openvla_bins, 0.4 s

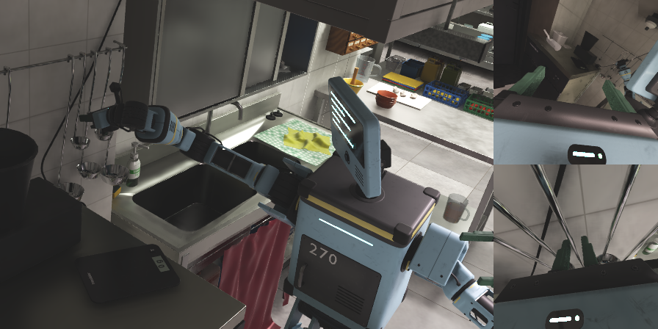R -492 -147 1773, -82 -3 57, 55 -32 77, 22. L 500 205 1263, -99 -5 -11, -5 -69 72, 110. Camera 936, 17 -87 -46

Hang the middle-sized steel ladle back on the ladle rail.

131 130 126 128 128 128 83 128 128 128 128 128 128 255
